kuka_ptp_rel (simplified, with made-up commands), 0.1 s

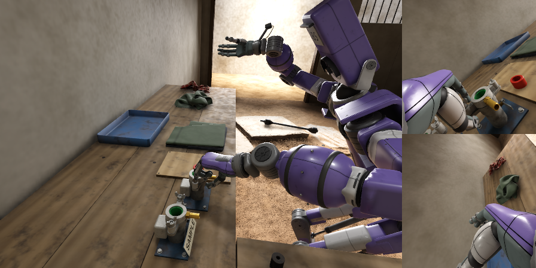R joints 130 53 -58 120 -147 85 -6, 610 -202 453, 89 44 15, 46 -80 -39, 96, tips 15 -12 123, 21 106 124, 4 106 125, -13 107 122. L joints 87 99 -63 128 39 -27 57, 509 344 102, 42 -6 -90, -89 13 -43, 19, tips 15 -24 124, 15 -72 126, 7 -44 74, -10 -40 66. Torso joints 302. Base. Camera 343 879 520, 29 -86 -43, -94 -33 3

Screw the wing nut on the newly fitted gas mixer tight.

R: PTP_REL {A1 -0.11, A2 -0.01, A3 -0.07, A4 0.03, A5 -0.10, A6 -0.03, A7 0.07}
L: PTP_REL {A1 2.78, A2 0.98, A3 -3.14, A4 0.04, A5 0.75, A6 0.98, A7 -1.18}
L: GRIP(17.6)
